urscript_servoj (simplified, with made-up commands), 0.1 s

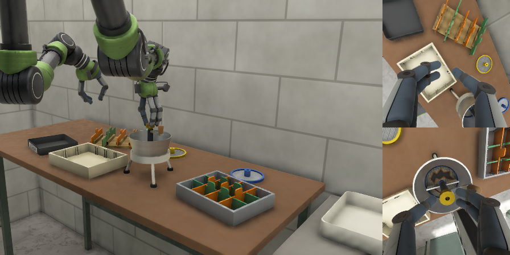R joints -47 35 59 22 -72 134, 484 246 203, 0 -16 -99, 0 -99 16, 36, tips 0 -27 145, 12 26 147, -12 26 147. L joints 54 -10 121 43 -78 103, 390 505 254, 28 26 -92, 92 -35 18, 22, tips 0 20 145, 12 -19 146, -12 -19 146. Torso joints 834. Base. Camera -127 -809 497, 58 77 -25, 80 -59 3
right: servoj([-0.8186, 0.6068, 1.0330, 0.3814, -1.2489, 2.3401])
right: rq_move(182)
right: set_thumb([0.000, -0.027, 0.145])
right: set_index([0.012, 0.026, 0.147])
right: set_middle([-0.012, 0.026, 0.147])
left: servoj([0.9456, -0.1661, 2.1082, 0.7546, -1.3660, 1.7980])
left: rq_move(211)
left: set_thumb([0.000, 0.020, 0.145])
left: set_index([0.012, -0.019, 0.146])
left: set_middle([-0.012, -0.019, 0.146])
set_torso([0.834])
set_base([0.000, 0.000, 0.0000])

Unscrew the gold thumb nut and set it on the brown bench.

right: servoj([-0.8416, 0.5782, 1.0790, 0.1538, -1.1359, 2.8370])
right: set_thumb([0.000, -0.027, 0.146])
left: rq_move(212)
left: set_thumb([0.000, 0.020, 0.146])
left: set_index([0.012, -0.019, 0.147])
left: set_middle([-0.012, -0.019, 0.147])
set_base([0.000, 0.000, -0.0002])
